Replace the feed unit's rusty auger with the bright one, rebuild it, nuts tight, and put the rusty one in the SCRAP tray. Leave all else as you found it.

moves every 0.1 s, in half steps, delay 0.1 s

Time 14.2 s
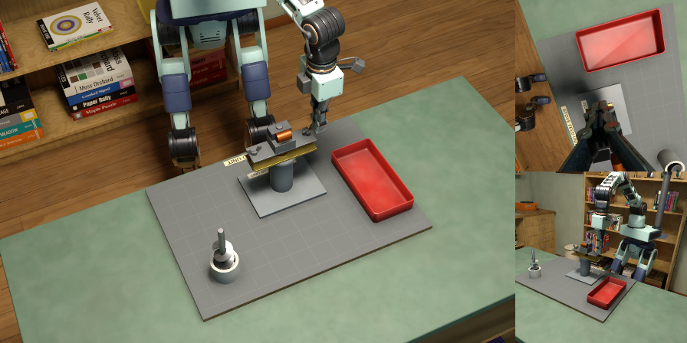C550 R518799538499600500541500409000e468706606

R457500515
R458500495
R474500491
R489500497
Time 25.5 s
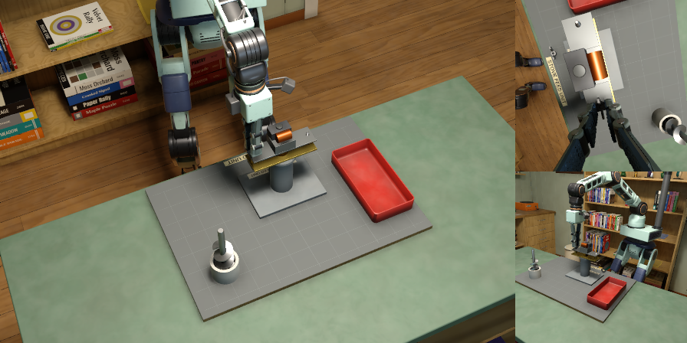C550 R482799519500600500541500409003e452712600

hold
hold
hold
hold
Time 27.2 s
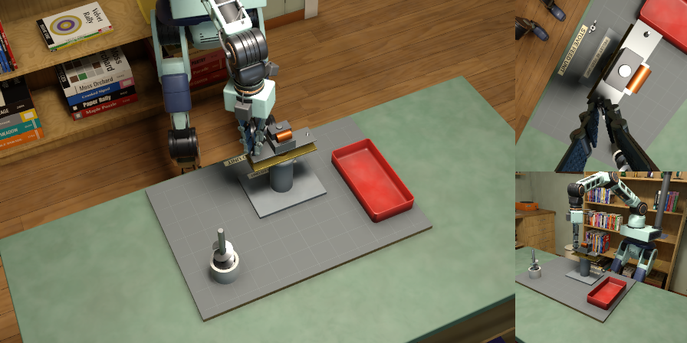C550 R482799519500600500594500466017e449713599

R501492499
R501480499
R494478503500522500483
R481490509500560500500e489480512
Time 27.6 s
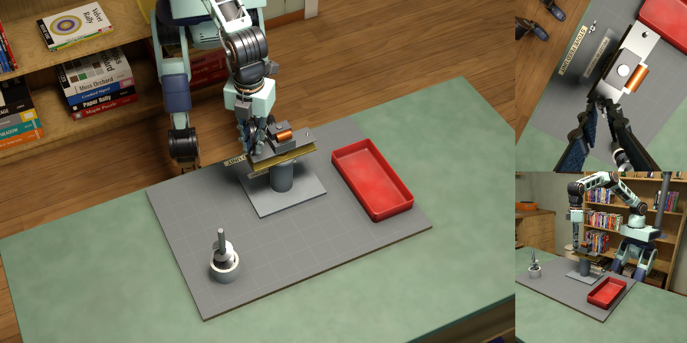C550 R482796519500600500593500464017e449712599

R470498511500592500500e486476515
R463502512500608500500
R472508511501588499500
R488522505501542499500
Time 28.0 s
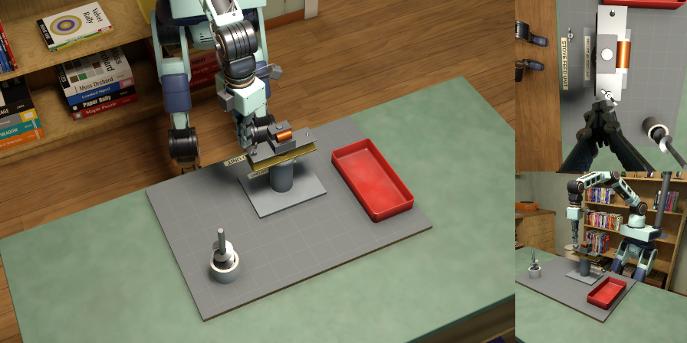C550 R475796522500600499545499411000e447707603

R501524489
R508514466
R515504454499500501500
R524502455
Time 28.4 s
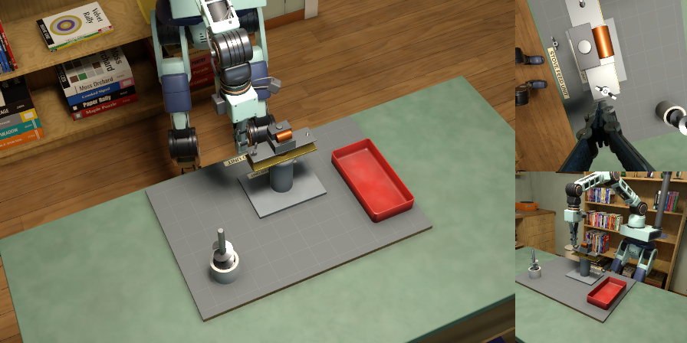C550 R476800517500600500541500409000e450714598

R534500469
R544500493
R552498513
R551498524
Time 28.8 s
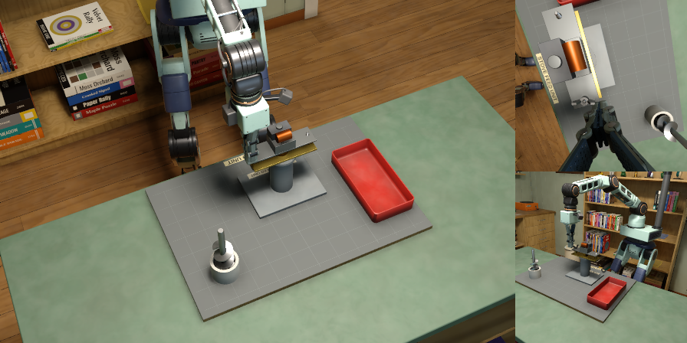C550 R485800513500600500541500409000e457719596

R534500534
R503500543
R483498550501500499500
R475498550e464452529
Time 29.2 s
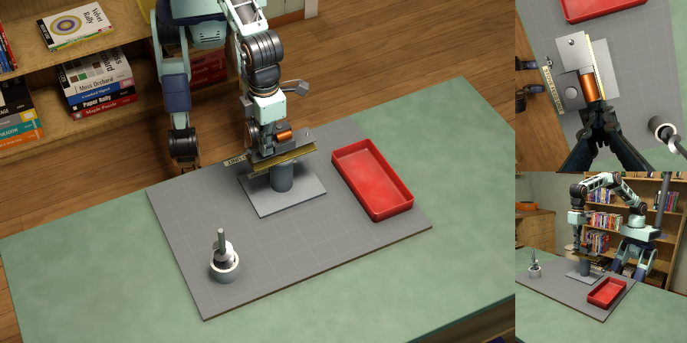C550 R488800521500600499541499409000e455710601

R465500536
R457500509
R450500489
R449500476
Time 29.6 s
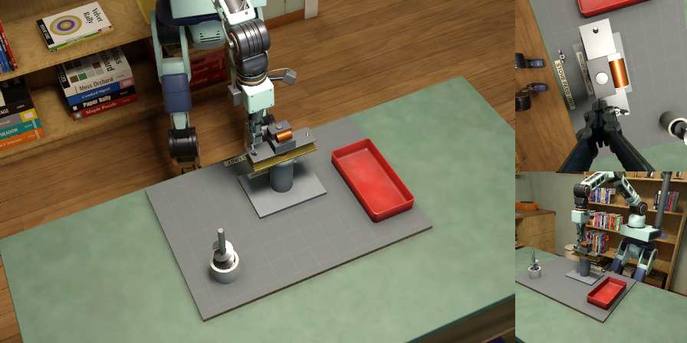C550 R480800525500600500541499409000e449705604

R462500464
R491500454
R514500450
R525500450
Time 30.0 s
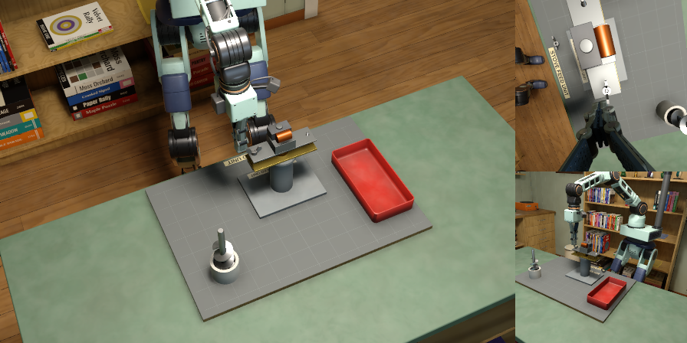C550 R477799516500600500541500409000e450714598

R536502468
R546502491
R552500513
R550500525
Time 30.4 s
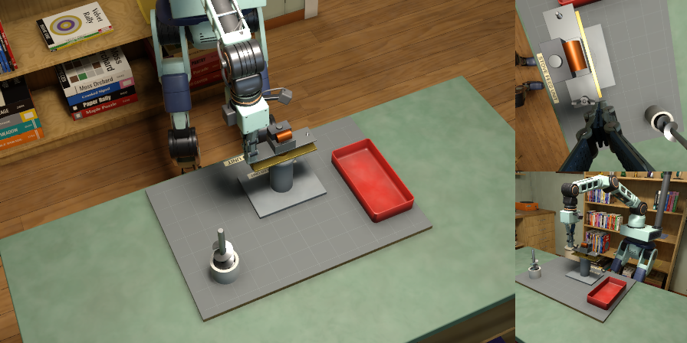C550 R485799513500600500541500409000e457719595

R536498535
R506498543
R485498549e469448531
R476498551e464450532
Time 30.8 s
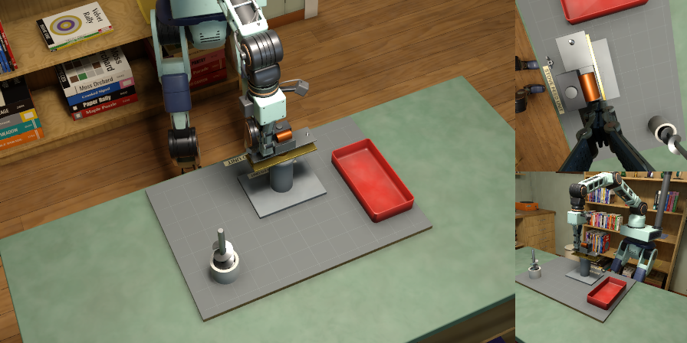C550 R488799521500600499541499409000e455710601

R467500538
R456498510
R448500487
R448500474
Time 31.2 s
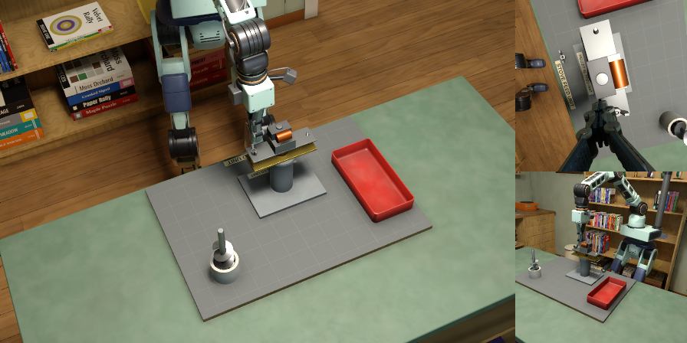C550 R482799526500600499541499409000e449705604

R465500464
R493500456
R514502450
R523502450
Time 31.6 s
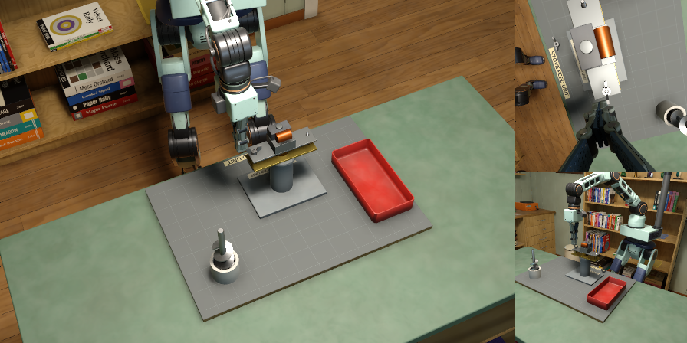C550 R477799516500600500541500409000e450714598

R534502466
R544500493
R544498507
R525498507
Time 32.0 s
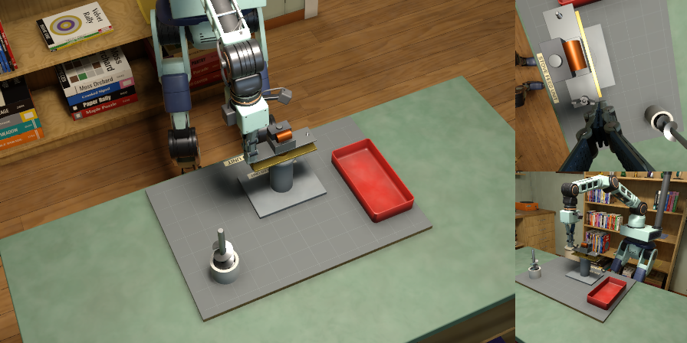C550 R484799513500600500541500409000e457720595

hold
hold
hold
hold
